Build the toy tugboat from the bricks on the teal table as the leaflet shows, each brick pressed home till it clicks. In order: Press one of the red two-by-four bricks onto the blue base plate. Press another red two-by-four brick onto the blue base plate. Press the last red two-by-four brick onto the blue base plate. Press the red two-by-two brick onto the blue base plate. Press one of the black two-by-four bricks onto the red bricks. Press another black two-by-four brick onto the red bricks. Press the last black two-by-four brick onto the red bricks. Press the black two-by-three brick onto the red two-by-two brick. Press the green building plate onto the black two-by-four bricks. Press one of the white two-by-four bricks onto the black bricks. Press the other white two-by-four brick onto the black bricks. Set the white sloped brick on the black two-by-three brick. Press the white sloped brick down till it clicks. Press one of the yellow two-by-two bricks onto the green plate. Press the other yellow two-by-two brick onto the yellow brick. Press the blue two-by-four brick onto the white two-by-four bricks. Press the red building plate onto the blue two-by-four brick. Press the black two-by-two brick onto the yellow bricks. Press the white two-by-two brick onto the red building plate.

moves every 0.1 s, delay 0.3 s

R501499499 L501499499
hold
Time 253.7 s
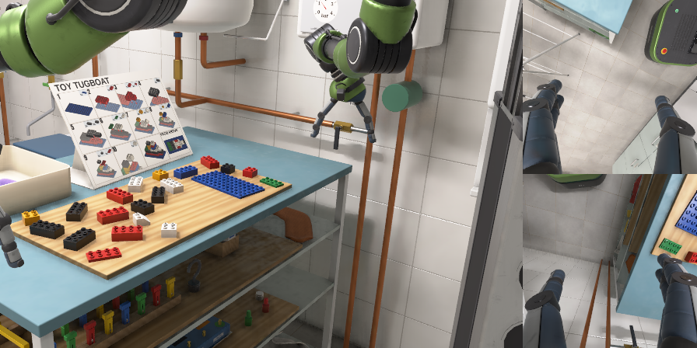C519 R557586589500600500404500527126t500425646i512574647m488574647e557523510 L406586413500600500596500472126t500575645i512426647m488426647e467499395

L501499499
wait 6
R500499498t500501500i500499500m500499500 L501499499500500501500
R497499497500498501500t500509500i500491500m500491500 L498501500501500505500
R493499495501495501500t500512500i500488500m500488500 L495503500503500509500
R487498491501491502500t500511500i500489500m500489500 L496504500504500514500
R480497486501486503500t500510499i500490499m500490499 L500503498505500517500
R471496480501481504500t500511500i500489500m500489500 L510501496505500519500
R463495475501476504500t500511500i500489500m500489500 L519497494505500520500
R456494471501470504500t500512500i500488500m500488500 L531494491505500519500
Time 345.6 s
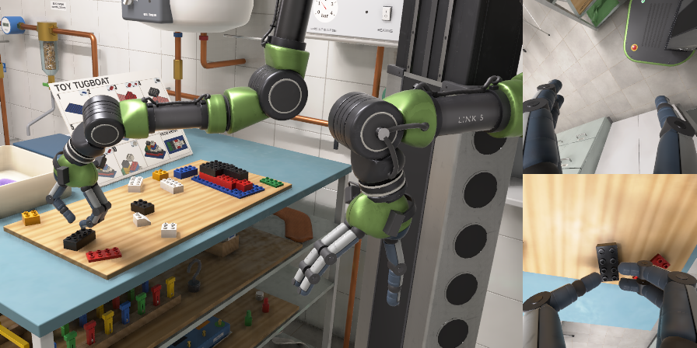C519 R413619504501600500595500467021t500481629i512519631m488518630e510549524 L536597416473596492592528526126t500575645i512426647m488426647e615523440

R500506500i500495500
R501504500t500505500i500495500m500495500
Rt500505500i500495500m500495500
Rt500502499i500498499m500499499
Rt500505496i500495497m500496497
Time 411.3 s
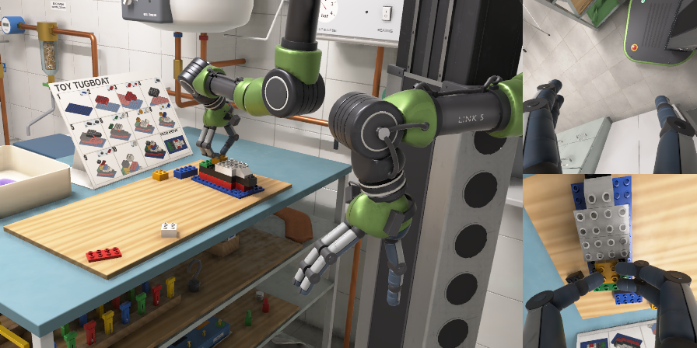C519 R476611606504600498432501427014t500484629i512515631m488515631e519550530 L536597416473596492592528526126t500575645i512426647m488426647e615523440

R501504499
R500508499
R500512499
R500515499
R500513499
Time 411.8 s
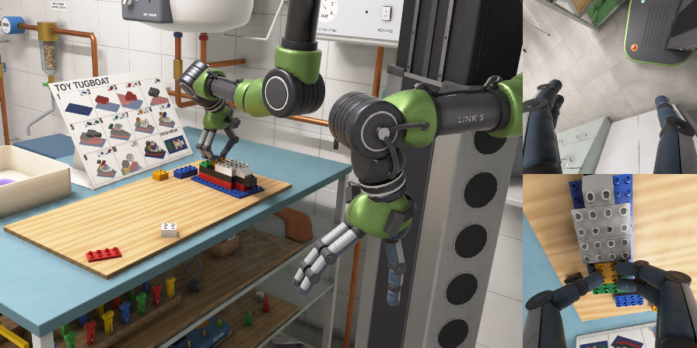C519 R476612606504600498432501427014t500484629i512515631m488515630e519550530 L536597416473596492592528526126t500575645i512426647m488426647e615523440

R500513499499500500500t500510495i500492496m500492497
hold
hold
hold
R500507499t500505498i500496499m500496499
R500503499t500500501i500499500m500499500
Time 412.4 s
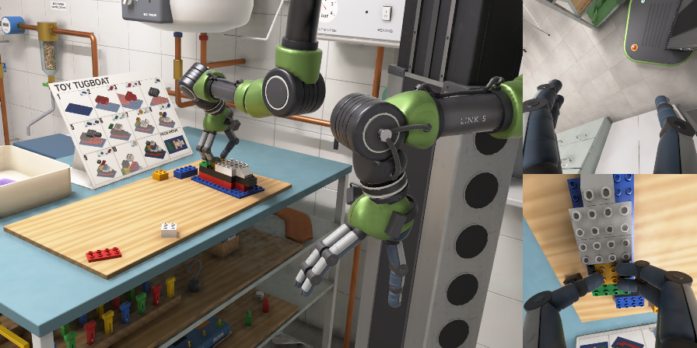C519 R476614606504600499432502427015t500484628i512516630m488516630e519550530 L536598416473596492592528526126t500575645i512426647m488426647e615523440

R500500500t500498500i500501500m500501500
R500498500i500502500m500502500
R500497500
R500496500
R499493499i500501500
R496490499t500499501m500501500
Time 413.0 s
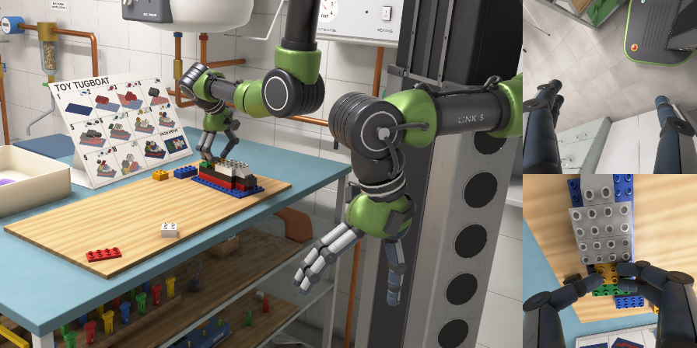C519 R476613606504600498432501427018t500482627i512517630m488517630e519550530 L536597416473596492592528526126t500575645i512426647m488426647e615523440

R486489499500499500500i500501501m500501501
R473491500500498501500t500499502
R456498500500497501500
R442506500501496502500t500499501i500501500
R433512499501497502500
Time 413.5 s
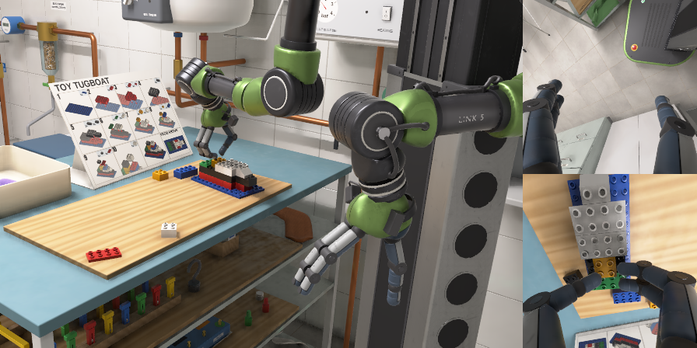C519 R473610606504600498432501427020t500481629i512518630m488518630e517550531 L536597416473596492592528526126t500575645i512426647m488426647e615523440

R431515499501497503500
R436514499
R444512499501499502500
R458509499
R472506499
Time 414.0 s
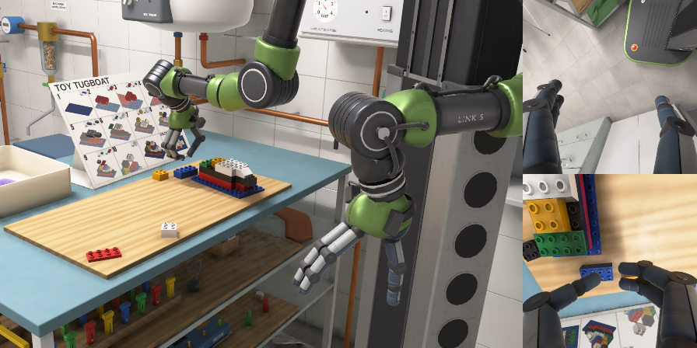C519 R447615607501600499435500424021t500480630i512519630m488518631e503547542 L536597416473596492592528526126t500575645i512426647m488426647e615523440

R485503499
hold
R499499499500500501500
R500499499
hold
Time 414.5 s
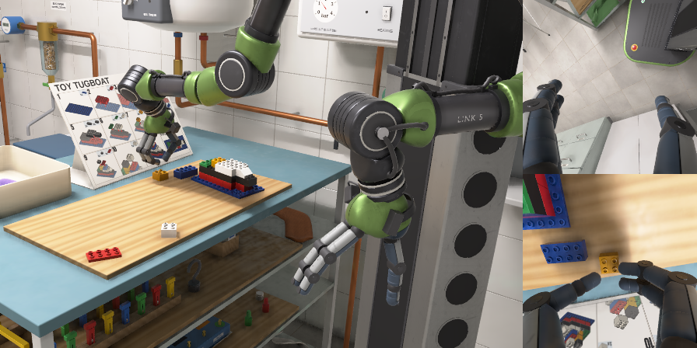C519 R435617607501600500436500424021t500480630i512519630m488518631e493543546 L536597416473596492592528526126t500575645i512426647m488426647e615523440

hold
hold
R501505499
R501511499
R500515499
R500516500
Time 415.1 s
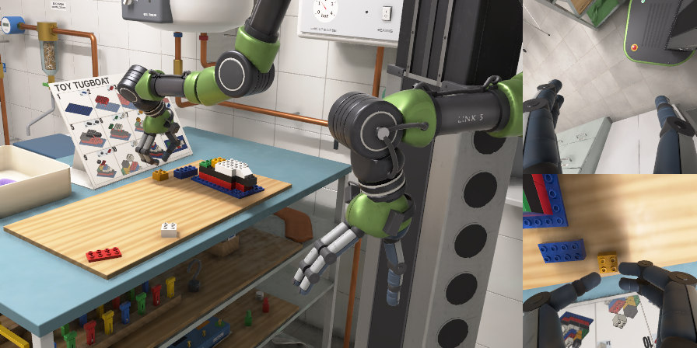C519 R435618607500600500436500424021t500480630i512519630m488518631e494544546 L536597416473596492592528526126t500575645i512426647m488426647e615523440

R500514500
R501510499t500504500i500496500m500496500
R501506499t500505500i500495500m500495500
R501503499t500505500i500495500m500495500
Rt500505500i500495500m500495500
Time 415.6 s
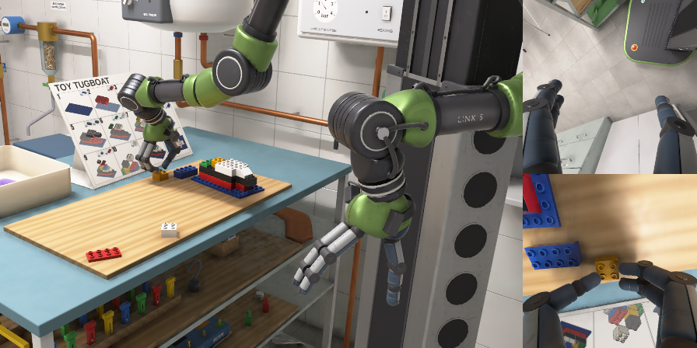C519 R435624607500600500436500424020t500481630i512518630m488518631e492543547 L536597416473596492592528526126t500575645i512426647m488426647e615523440

Rt500502499i500499499m500498499
Rt500505496i500496497m500496497
Rt500509494i500494496m500493496
Rt500510494i500493496m500492496
hold
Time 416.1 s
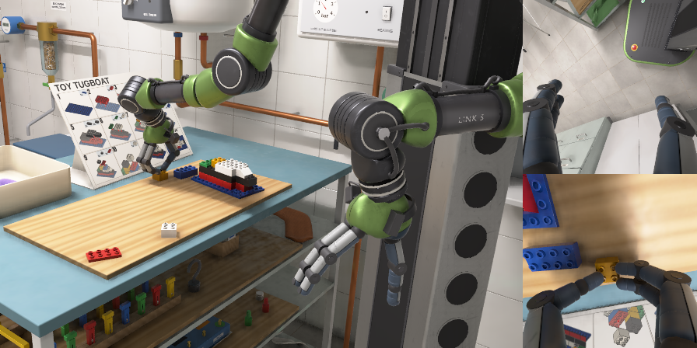C519 R435624607500600500435500424015t500483630i512515631m488515631e492543547 L536597416473596492592528526126t500575645i512426647m488426647e615523440

R501498499
R501492499
R505482500
R513470500
R528464500t500509495i500494497m500493496
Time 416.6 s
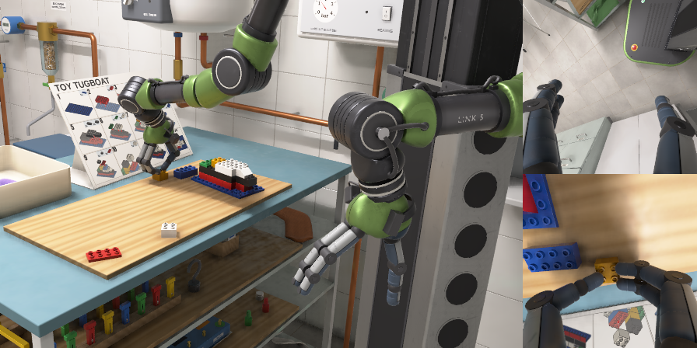C519 R435624607500600500435500424014t500484629i512515630m488515631e492543547 L536597416473596492592528526126t500575645i512426647m488426647e615523440

R547462499t500508496i500495498m500494497
R564464499i500494497m500493496
R575467499500501500500t500510495i500493497m500492496
R576473499500502500500
R571482499500503499500
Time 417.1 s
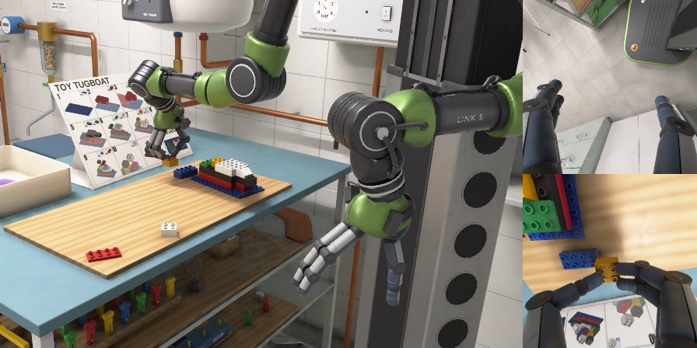C519 R448611607500600500436500424015t500484629i512515630m488515631e504547541 L536597416473596492592528526126t500575645i512426647m488426647e615523440

R557490499500503499500t500510494
R540497499500503499500
R524500500
Rt500507496i500495498m500494497
hold
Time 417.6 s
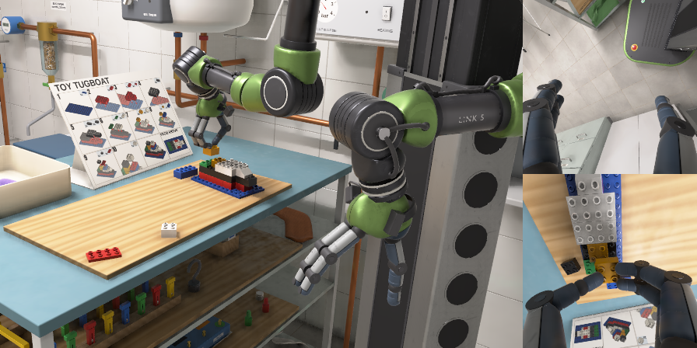C519 R474604606499600500433499426014t500484629i512515630m488515631e520550529 L536597416473596492592528526126t500575645i512426647m488426647e615523440

hold
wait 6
R500502499
R500504499500501499500
R500506499
R500506499
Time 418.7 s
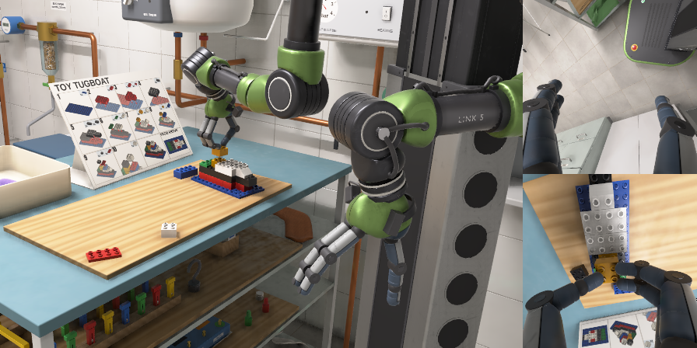C519 R476604606500600500432500426014t500484629i512515630m488515631e521550528 L536597416473596492592528526126t500575645i512426647m488426647e615523440

R500506499
R500505500
R500504500
R499503501
R499505500
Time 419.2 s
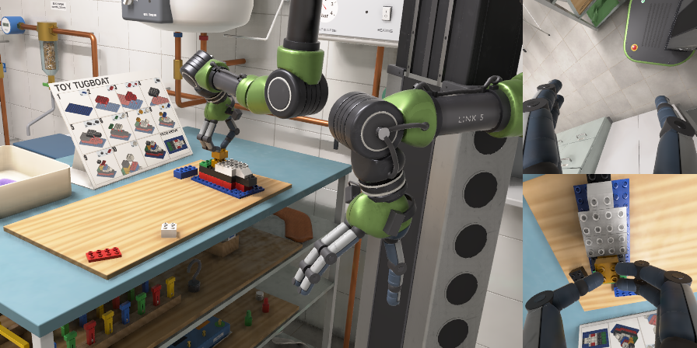C519 R476607606501600500432500427014t500484629i512515630m488515631e521550528 L536597416473596492592528526126t500575645i512426647m488426647e615523440

R500508499
R500512499t500508496i500494497m500493497
R500514499t500509495
R500513499t500510495i500493497m500492496
R500513499
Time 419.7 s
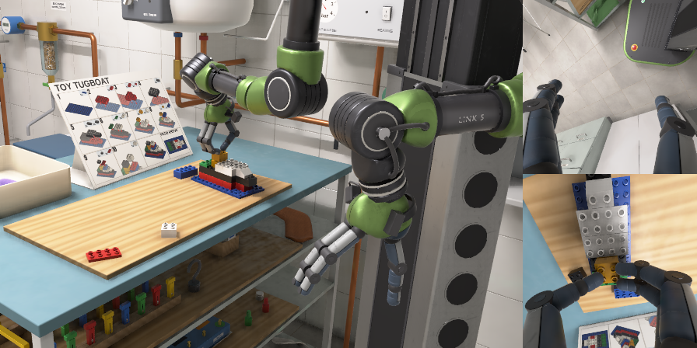C519 R476608606501600500432500427015t500483629i512515630m488515631e520550529 L536597416473596492592528526126t500575645i512426647m488426647e615523440

hold
hold
hold
R500507499t500505498i500496499m500496499
R500503499t500500501i500499500m500499500
R500500499t500498500i500501500m500501500
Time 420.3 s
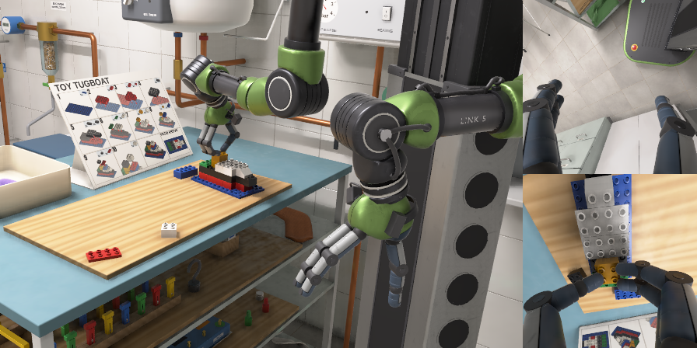C519 R476609606501600501432501427015t500484627i512516629m488516630e520550529 L536598416473596492592528526126t500575645i512426647m488426647e615523440

R500498500i500502500m500502500
R500497500
R500496500i500501500
R499492500i500501500m500501500
R496490500t500499501m500501500
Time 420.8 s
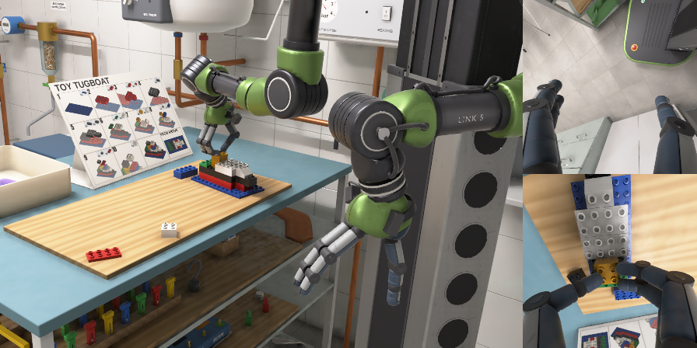C519 R476609606501600500432500427018t500482627i512517629m488517630e520550528 L536597416473596492592528526126t500575645i512426647m488426647e615523440

R485491503500499500500t500499502i500501501
R473495506500498500500i500501501
R458507509500497500500t500499501
R448519512500497501500
R446527512
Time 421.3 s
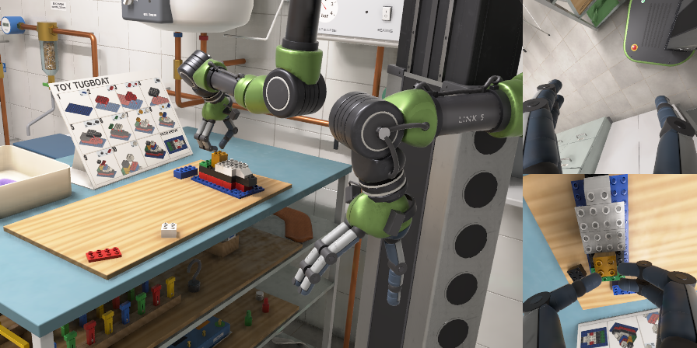C519 R473606607501600500432500426020t500481629i512518630m488518630e518550531 L536597416473596492592528526126t500575645i512426647m488426647e615523440

R450528511500498501500
R462523508
R474515505
R486508502
hold
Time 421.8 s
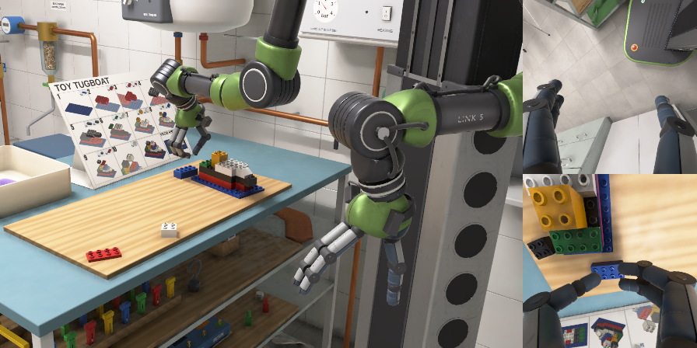C519 R453615612501600499435500424021t500480629i512518630m488518630e505547542 L536597416473596492592528526126t500575645i512426647m488426647e615523440

hold
hold
hold
hold
hold
R500506500
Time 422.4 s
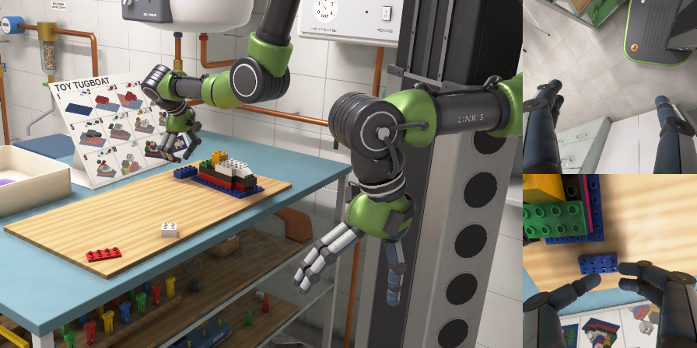C519 R449617613500600500435500424021t500480629i512518630m488518630e502546544 L536597416473596492592528526126t500575645i512426647m488426647e615523440

R500512500
R500516500
R501516499
R501513499
R501510499t500504500i500496500m500496500
R500506499t500505500i500495500
R500503500m500496500
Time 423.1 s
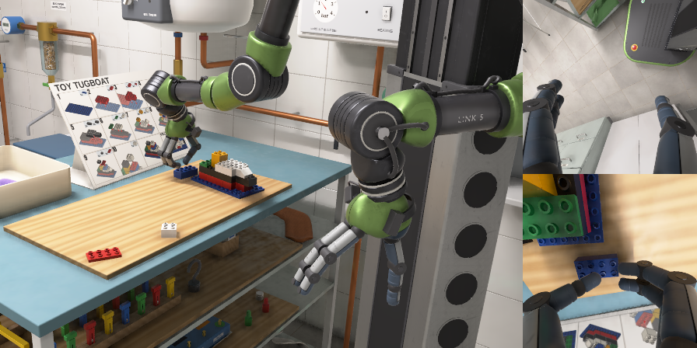C519 R449622613500600500435500424021t500480629i512518630m488518630e501546545 L536597416473596492592528526126t500575645i512426647m488426647e615523440

Rt500505500i500495500m500496500
Rt500502499i500498499m500499500
Rt500506497i500496498m500496498
Rt500509494i500493496m500493496
Rt500510494i500492496
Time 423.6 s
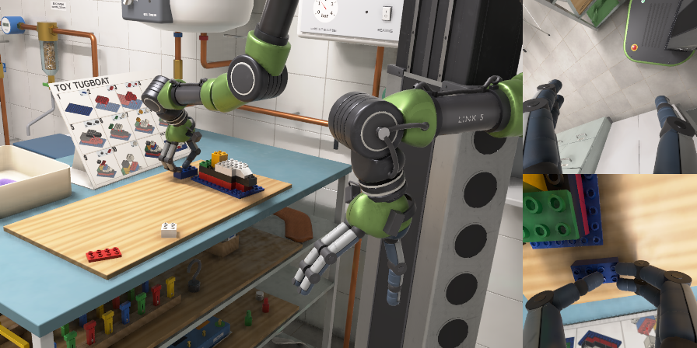C519 R449624613500600500435500424014t500484630i512515631m488515631e500546546 L536597416473596492592528526126t500575645i512426647m488426647e615523440

Rm500492496
R500498499
R500493499
R502482499
R506468497
R514455493t500509495i500493496m500493496
R525447487t500507496i500494497m500494497
R536446481t500508496i500493497
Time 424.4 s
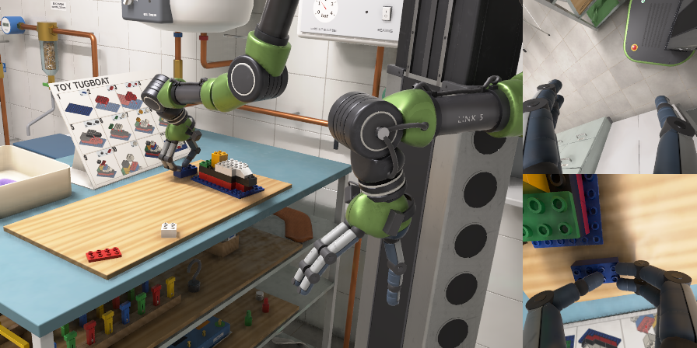C519 R449620613500600500435500424014t500484629i512515631m488515631e502546544 L536597416473596492592528526126t500575645i512426647m488426647e615523440

R547451475t500509495m500493497
R555463471500501500500t500510494i500492496m500492496
R561478468500502500500
R559493470500503499500
R551507474
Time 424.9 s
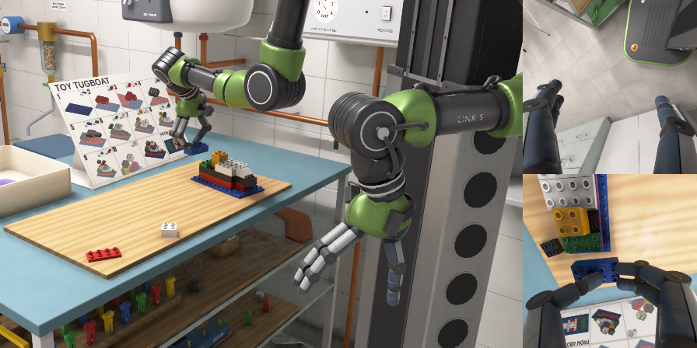C519 R463600605499600500435500424014t500484629i512515631m488515631e515549533 L536597416473596492592528526126t500575645i512426647m488426647e615523440

R537515481500502499500
R521518489t500507496i500494497m500494497
R510515494
hold
hold
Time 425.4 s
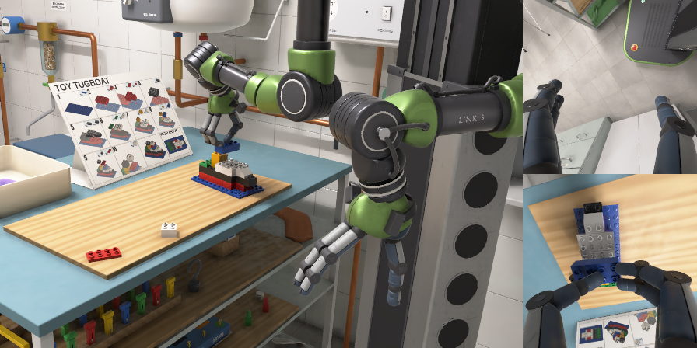C519 R481601596500600500433500426014t500484629i512515631m488515631e529549519 L536597416473596492592528526126t500575645i512426647m488426647e615523440

hold
hold
hold
hold
hold
R500502500500501500500
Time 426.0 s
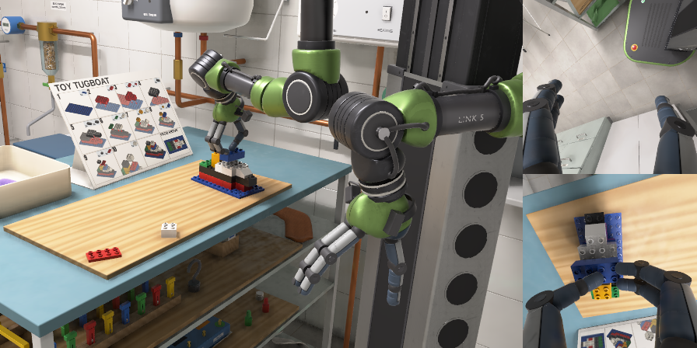C519 R483604595500600500432500426014t500484629i512515631m488515631e529549519 L536597416473596492592528526126t500575645i512426647m488426647e615523440

R500504500500501499500
R500506499
R500507499
R500507499
R500506500
R499504500
R499503501
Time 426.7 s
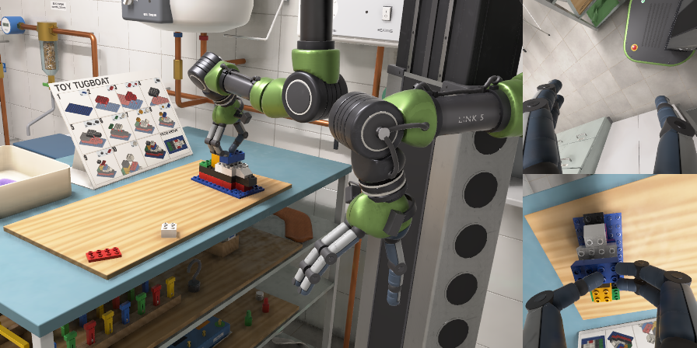C519 R483606595501600500432501427014t500484629i512515631m488515631e529549519 L536597416473596492592528526126t500575645i512426647m488426647e615523440

R499505500
R500508499
R501511499t500508496i500493497m500493497
R501515499499500500500t500509496
R501514500t500509496i500491496m500491496
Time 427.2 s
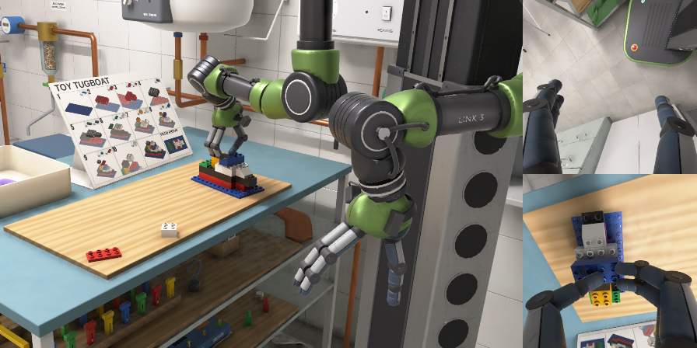C519 R482608595501600500432501427015t500484629i512515631m488515631e529549519 L536597416473596492592528526126t500575645i512426647m488426647e615523440

Rt500509496i500491496m500492496
hold
R500513499
hold
hold
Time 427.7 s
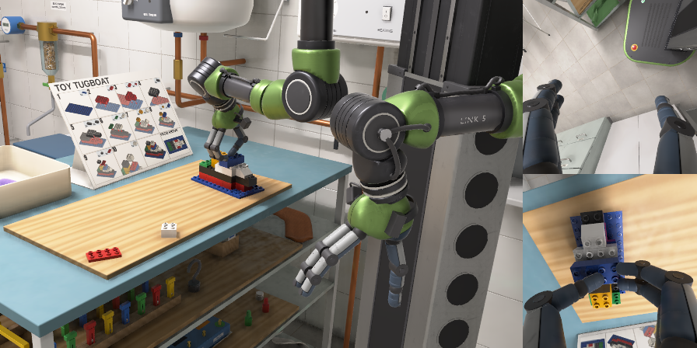C519 R482609595501600501432501427015t500484627i512516630m488516630e529549520 L536598416473596493592528526126t500575645i512426647m488426647e615523440

R500508499t500507498i500493498m500493498
R500503499t500502499i500497499m500498499
R500501500t500499500i500501500m500501500
R500499500
R500497500
R501496500
R502492501
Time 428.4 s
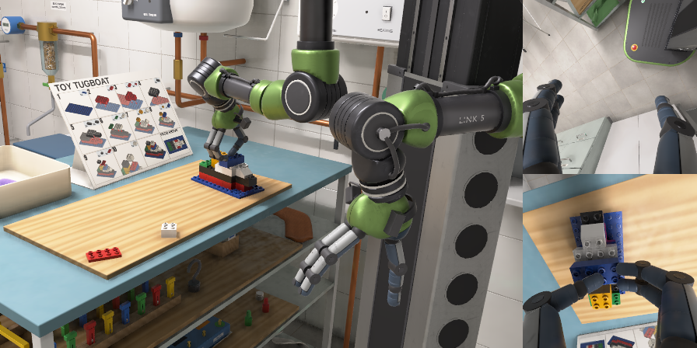C519 R482609595501600500432501427016t500484626i512517630m488517630e529549519 L536597416473596492592528526126t500575645i512426647m488426647e615523440

R504488503t500499501i500501500m500501500
R510487510t500498502i500502501
R515489517500499501500t500498502m500502501
R516495519t500498502
R513501516
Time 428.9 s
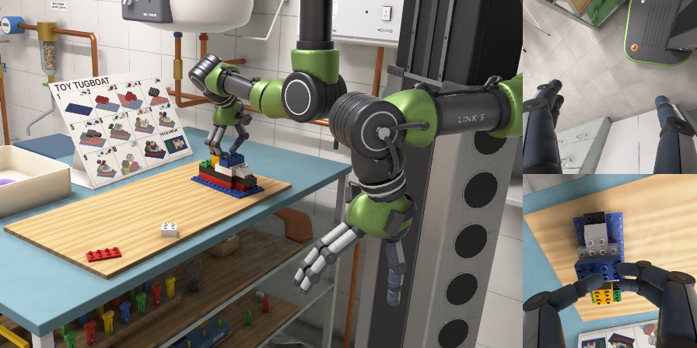C519 R484605596501600499432500427018t500483628i512518630m488518630e529549519 L536597416473596492592528526126t500575645i512426647m488426647e615523440

R508505510
R504507504t500499500
R502510501501500500500
R501514500
R500517499
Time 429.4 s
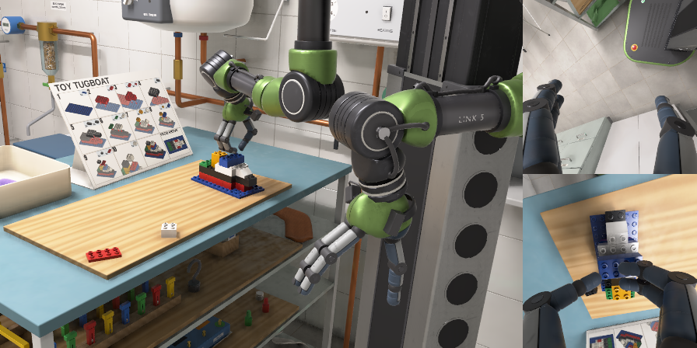C519 R489605601500600499432499426021t500481629i512519630m488519631e527549519 L536597416473596492592528526126t500575645i512426647m488426647e615523440

R500517500
R500517500
Ri500503504
R501514501m500503505
R501513501i500504506m500504506
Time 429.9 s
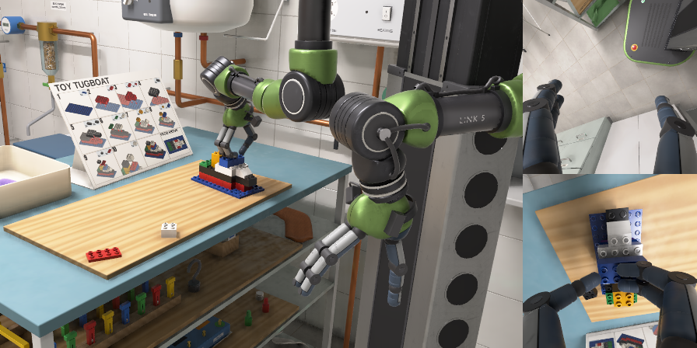C519 R488609601499600500432500426019t500480629i512516627m488516627e527549519 L536597416473596493592528526126t500575645i512426647m488426647e615523440

Ri500505507m500505507
Rt500501499i500504505m500504505
Rt500504499i500502504m500502504
Rt500505498i500501503m500501503
R501509501m500500503
R501503501
R501498500
R501495500
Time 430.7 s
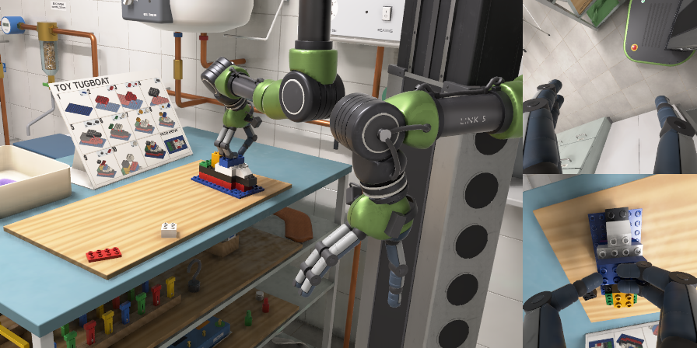C519 R488609601499600500432499426016t500483628i512516625m488516626e527549519 L536598416473596493592528526126t500575645i512426647m488426647e615523440

R500494500t500501500m500501503
R500494500t500495502i500503503m500503503
R499492498t500495502i500502502
R499491497500501500500
R494490489501506500500
